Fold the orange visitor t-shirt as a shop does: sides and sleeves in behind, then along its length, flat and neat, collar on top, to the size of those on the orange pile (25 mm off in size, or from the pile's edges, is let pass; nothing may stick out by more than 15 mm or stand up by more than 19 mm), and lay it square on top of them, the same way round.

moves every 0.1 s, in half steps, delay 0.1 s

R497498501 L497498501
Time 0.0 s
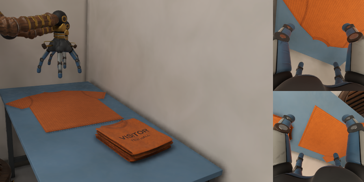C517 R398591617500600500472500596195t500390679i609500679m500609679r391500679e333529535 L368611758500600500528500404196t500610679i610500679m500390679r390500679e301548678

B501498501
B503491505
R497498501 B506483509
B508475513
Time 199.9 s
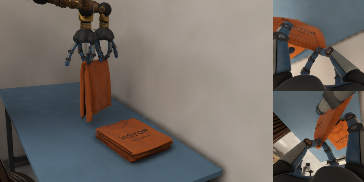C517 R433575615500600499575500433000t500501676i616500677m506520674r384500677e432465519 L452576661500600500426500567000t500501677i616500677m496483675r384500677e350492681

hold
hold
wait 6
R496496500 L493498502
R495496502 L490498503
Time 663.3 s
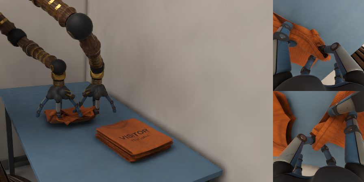C517 R449651622498600508471491595002t500488676i624500674m501510674r384500677e441522531 L401651600499600508518508402005t500512675i616500677m499488674r384500677e322555657

R481498521500498500500 L485498518502498501500e492500516 B498491496
R481498521 L483500517502498501500e492500516 B498491496
R481498523501498498500 L482500519500498500500e489506517 B497491495
R478496524501498498500 L479498522500498500500e485508518 B497490495
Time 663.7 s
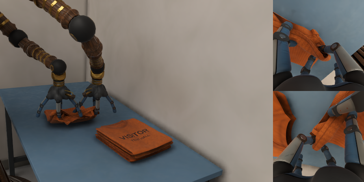C517 R449651622498600508471491595002t500488676i624500674m501510674r384500677e444524529 L402651600499600508519508402005t500512675i616500677m499488674r384500677e323557659

R478496524500498500500 L480498520e485508516 B497489495
R480498524500498500500 L481498521502498501500e485506516 B497489495
R479500526500498500500 L480500524502496501500e485508518 B497489495
R477498526500498500500 L478498524e482508519 B497488495
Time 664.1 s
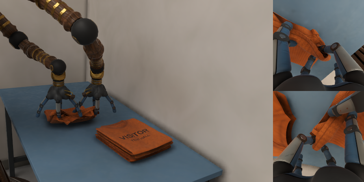C517 R449651622498600508472491595002t500488676i624500674m501510674r384500677e447526528 L402651600499600509519509402005t500512675i616500677m499488674r384500677e323559659

R477498528500498500500 L478498524499498502500e480508518 B497488495
R477498528500498500500 L478498524e481506516 B497488495
R476498529500498500500 L477500526502498501500e480508518 B497487494
R475498531501496498500 L477500526502496501500e480508520 B496487494
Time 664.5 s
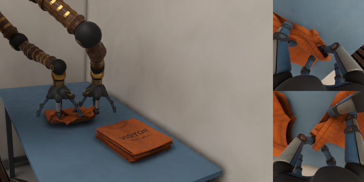C517 R449651623498600508472491596002t500488676i624500674m501510674r384500677e451529526 L402651600499600508518508402005t500512675i616500677m499488674r384500677e323562660

R476498529 L476498523e478508519 B496487494
R473496531500498500500 L477498528500498500500e475506520 B496487494
R473498532 L476500529500498500500e475508520 B497486494
R473498532500496500500 L474500529502496501500e476508519 B496486494
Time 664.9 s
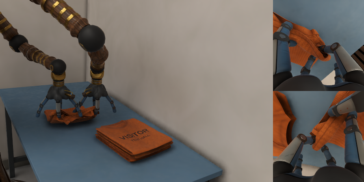C517 R449651622498600508472491595002t500488676i624500674m501510674r384500677e455532525 L402651600499600508519508402005t500512675i616500677m499488674r384500677e323564660

R475498533 L474500529 B496486493
R472498534500498500500 L476498529500498500500 B496486493
R470498534500498500500 L473498531500496500500 B496485493
R472498534501496498500 L472498530 B496485494
